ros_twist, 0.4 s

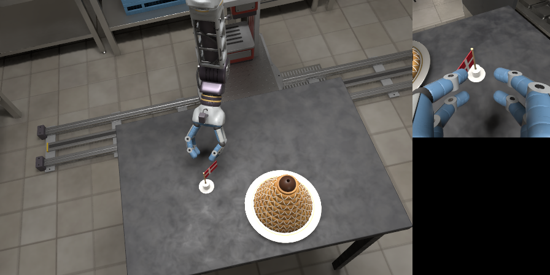R 718 -257 96, 68 -31 -66, -41 -91 0, 35, tips 18 -26 147, 18 26 147, -18 26 147, -18 -26 147. Camera 1222 -245 1075, -49 0 -87, 18 98 -10

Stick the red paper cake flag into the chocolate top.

twist: {linear: {x: 0.083, y: -0.006, z: -0.012}, angular: {x: 0.00, y: 0.00, z: 0.00}}
gripper: {position: 0.036}
thumb: {thumb_x: 0.000, thumb_y: 0.000, thumb_z: 0.000}
index: {index_x: 0.000, index_y: 0.000, index_z: 0.000}
middle: {middle_x: 0.000, middle_y: 0.000, middle_z: 0.000}
ring: {ring_x: 0.000, ring_y: 0.000, ring_z: 0.000}
